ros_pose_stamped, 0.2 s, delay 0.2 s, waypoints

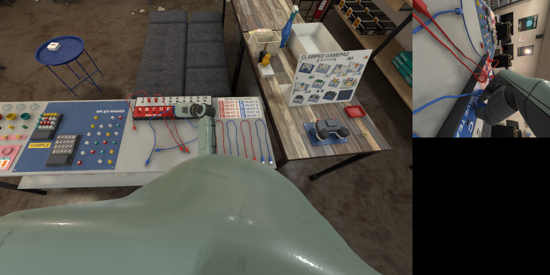R 653 271 62, 66 15 -74, -19 98 3, 0, tips 17 43 148, 21 70 150, 9 54 76, -14 51 68. Base. Camera 92 14 861, 46 11 -88, 23 -97 0
pose: {position: {x: 0.6527, y: 0.2714, z: 0.0617}, orientation: {x: -0.086, y: 0.928, z: 0.049, w: 0.359}}
gripper: {position: 0.0005}
thumb: {thumb_x: 0.0171, thumb_y: 0.0426, thumb_z: 0.1479}
index: {index_x: 0.0213, index_y: 0.0703, index_z: 0.1503}
middle: {middle_x: 0.0086, middle_y: 0.0541, middle_z: 0.0755}
ring: {ring_x: -0.0138, ring_y: 0.0514, ring_z: 0.0676}
base: {forward: 0.0000, left: 0.0000, turn_left: 0.000}

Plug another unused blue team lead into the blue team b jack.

pose: {position: {x: 0.6528, y: 0.2715, z: 0.0725}, orientation: {x: -0.083, y: 0.929, z: 0.049, w: 0.358}}
thumb: {thumb_x: 0.0200, thumb_y: 0.0545, thumb_z: 0.1449}
index: {index_x: 0.0234, index_y: 0.0567, index_z: 0.1458}
middle: {middle_x: 0.0084, middle_y: 0.0542, middle_z: 0.0766}
ring: {ring_x: -0.0138, ring_y: 0.0506, ring_z: 0.0684}
